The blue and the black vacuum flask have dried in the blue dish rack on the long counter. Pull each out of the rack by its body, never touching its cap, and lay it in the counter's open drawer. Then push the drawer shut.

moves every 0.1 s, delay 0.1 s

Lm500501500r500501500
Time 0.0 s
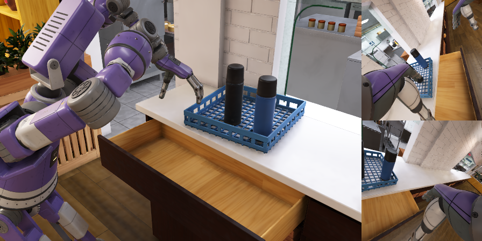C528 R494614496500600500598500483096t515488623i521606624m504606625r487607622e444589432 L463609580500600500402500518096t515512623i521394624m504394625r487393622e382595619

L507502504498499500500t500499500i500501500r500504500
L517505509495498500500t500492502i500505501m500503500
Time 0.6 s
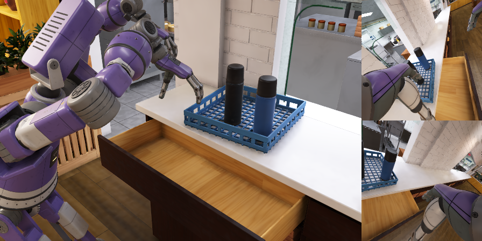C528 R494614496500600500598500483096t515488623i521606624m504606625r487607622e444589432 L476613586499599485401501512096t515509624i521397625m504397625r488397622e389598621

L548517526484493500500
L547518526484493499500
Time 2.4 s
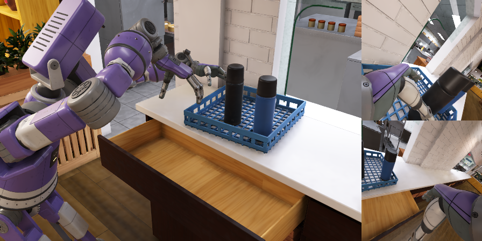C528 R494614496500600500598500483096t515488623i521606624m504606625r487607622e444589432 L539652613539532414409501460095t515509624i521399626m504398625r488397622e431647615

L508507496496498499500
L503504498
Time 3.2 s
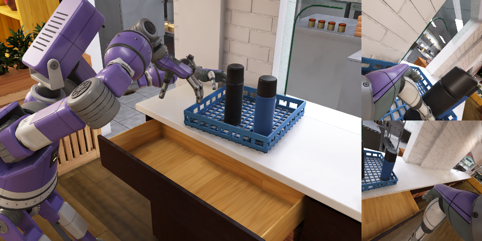C528 R494614496500600500598500483096t515488623i521606624m504606625r487607622e444589432 L544655610541527413410500457095t515509624i521399626m504398625r488397622e434651612

L515510469
L514510471500499500500
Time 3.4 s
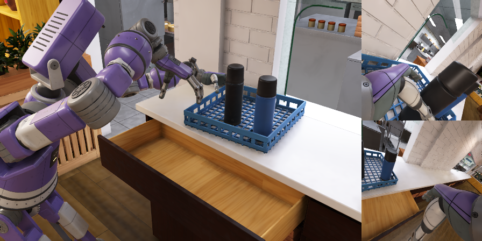C528 R494614496500600500598500483096t515488623i521606624m504606625r487607622e444589432 L547657604541527413410500457095t515509624i521399626m504398625r488397622e435653611

L513508474
L509506481
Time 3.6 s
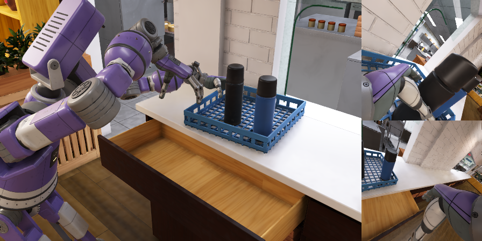C528 R494614496500600500598500483096t515488623i521606624m504606625r487607622e444589432 L550659597542527413410500457095t515509624i521399626m504398625r488397622e437655609

L507505485
L504502492
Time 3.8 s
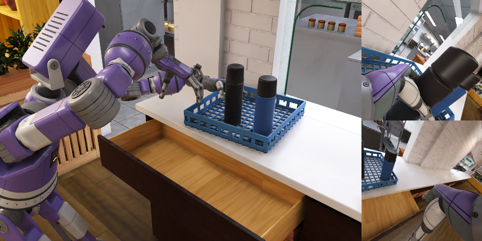C528 R494614496500600500598500483096t515488623i521606624m504606625r487607622e444589432 L551660594542527413410500457095t515509624i521399626m504398625r488397622e437656608

hold
hold
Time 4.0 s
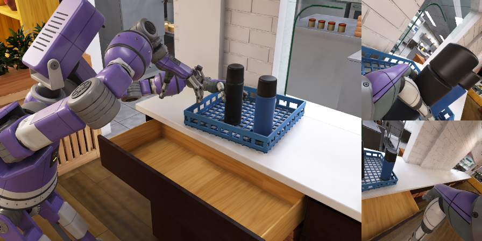C528 R494614496500600500598500483096t515488623i521606624m504606625r487607622e444589432 L552660592542527413410500457095t515509624i521399626m504398625r488397622e438657607

hold
Lt500494500i500502499m500506500r500506500
Lt500489500i500508499m500511500r500511500
Lt500489500m500512500r500512500
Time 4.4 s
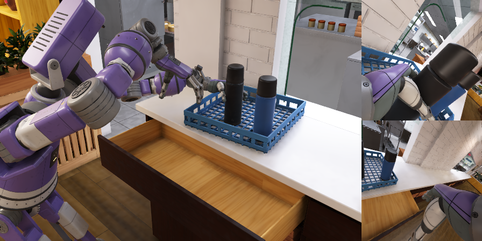C528 R494614496500600500598500483096t515488623i521606624m504606625r487607622e444589432 L552660592542527413410500457094t515508624i521400626m504399625r488399622e438657607

Lt500504499i500497499m500512500r500512500
Li500489499m500512500r500512500
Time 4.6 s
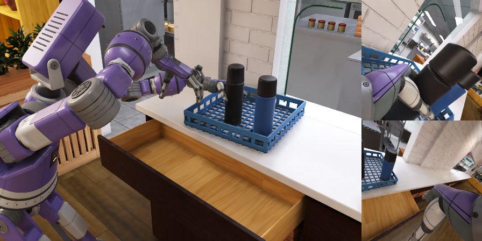C528 R494614496500600500598500483096t515488623i521606624m504606625r487607622e444589432 L552660592542527413410500457076t515498626i521407626m504408625r488407622e438657607

Lt500498501i500499501m500501500r500503500
Lt501478501i500516501m500500499
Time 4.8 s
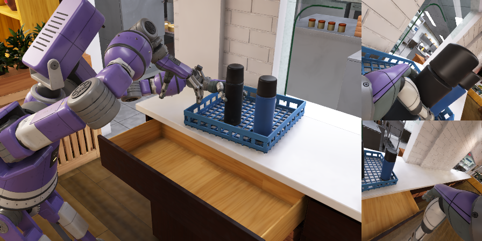C528 R494614496500600500598500483096t515488623i521606624m504606625r487607622e444589432 L552660592542527413410500457084t515505624i521400626m504414625r488414622e438657607

Lt501465499i500524500m500502499
Lt501467497i500520499m500505499r500503500
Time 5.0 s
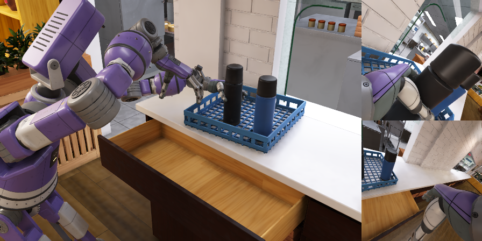C528 R494614496500600500598500483096t515488623i521606624m504606625r487607622e444589432 L552660592542527413410500457075t515499625i521406627m504414625r488414622e438657607

Lt500474497m500510499r500507500
L500497500t500474496i499513499m500512499
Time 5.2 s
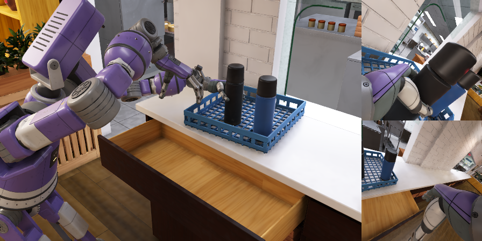C528 R494614496500600500598500483096t515488623i521606624m504606625r487607622e444589432 L552660592542527413410500457065t516492625i521414626m504412625r487411621e438657607

L499491500501500500500r501508500
L496482500502500501500i500512499
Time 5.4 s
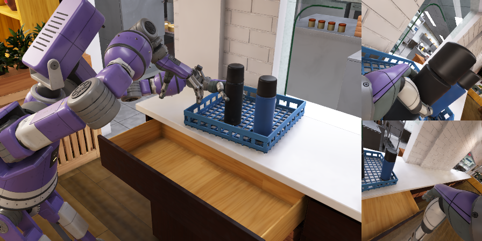C528 R494614496500600500598500483096t515488623i521606624m504606625r487607622e444589432 L552660592542528413410500457065t516493625i521415626m504413625r487412622e438656607

L491471500504500503500t501472497m501510499e491477515
L484467498507501506500e486468520
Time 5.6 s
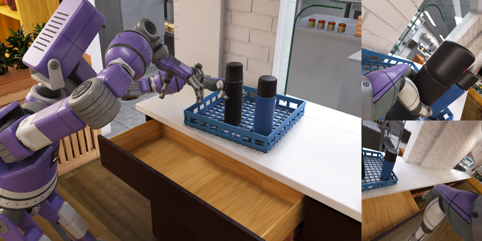C528 R494614496500600500598500483096t515488623i521606624m504606625r487607622e444589432 L552657592542529414410500457064t515494625i520416626m504414625r487413622e437655609

L476467497511501509500
L471473495514501511500
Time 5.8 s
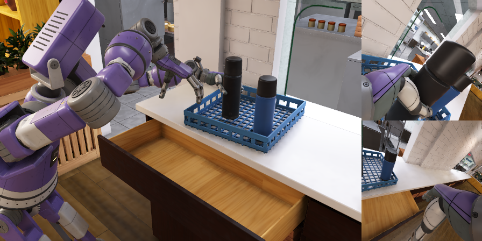C528 R494614496500600500598500483096t515488623i521606624m504606625r487607622e444588432 L549651592540534415410499457064t515494625i521416626m504414625r487413622e434648613

L469477495515501512500
L468480494515501513500
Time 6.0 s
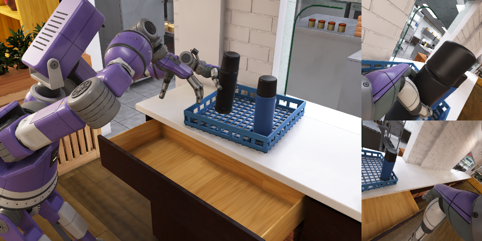C528 R494614496500600500598500483096t515488623i521606624m504606625r487607622e444589432 L543646591536546419410496457064t515494625i521416626m504414625r488413622e430640617

L467484494515500513500
L467489493516500512500
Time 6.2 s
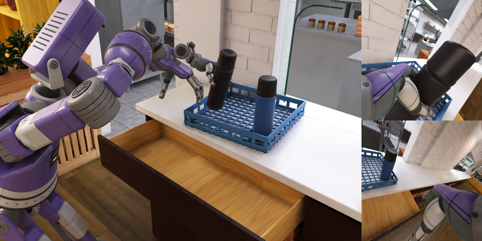C528 R494614496500600500598500483096t515488623i521606624m504606625r487607622e444589432 L534641590530561426410491457064t515494625i521416626m504414625r488413622e425632621

L467493491516499512500
L466497489516499512500
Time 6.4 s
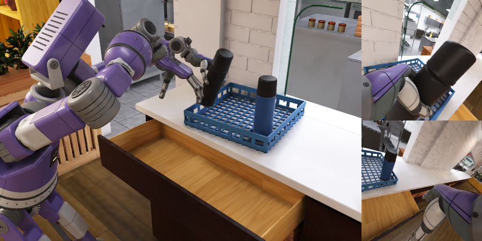C528 R494614496500600500598500483096t515488623i521606624m504606625r487607622e444589432 L527640589525571434411489455064t515494625i521416626m504414625r488413622e422629622

L465503488516498512500
L465509486516498512500
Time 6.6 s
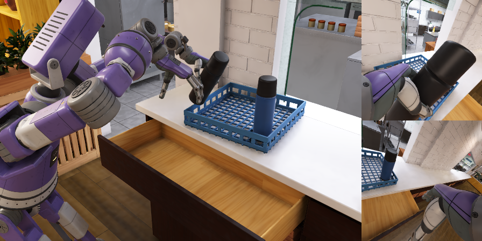C528 R494614496500600500598500483096t515488623i521606624m504606625r487607622e444589432 L521640587521578441413487453064t515494625i521416626m504414625r488413622e421628622

L464515485516498512500
L464522484515498513500
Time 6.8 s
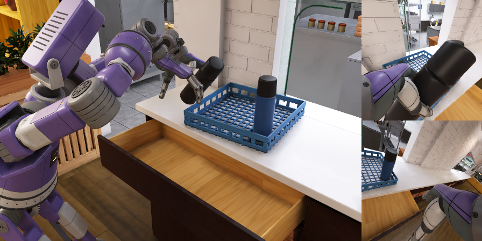C528 R494614496500600500598500483096t515488623i521606624m504606625r487607622e444589432 L512643585514588454416486448064t516494625i521416626m504414625r488413622e420626623

L464530482515498513500
L466537482514498512500
